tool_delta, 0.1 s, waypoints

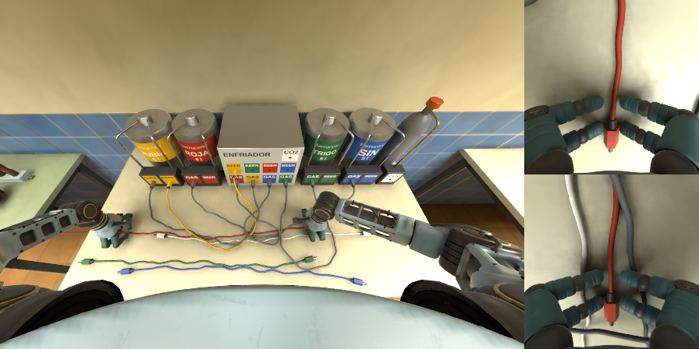R 199 724 224, 0 100 0, -14 0 99, 17, tips 19 -16 108, 19 17 108, -19 17 108, -19 -17 108. L -557 724 200, 0 100 0, 2 0 -100, 17, tips 19 16 109, 19 -17 109, -19 -17 109, -19 18 109. Base. Head 0 56. Camera 716, 0 83 56, 100 0 0

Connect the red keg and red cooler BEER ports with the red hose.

R501501504500500500491t500506501i500496501m500501501r500499501 L500500504500500499491t500494500i500505500m500499500r500501500 E498496
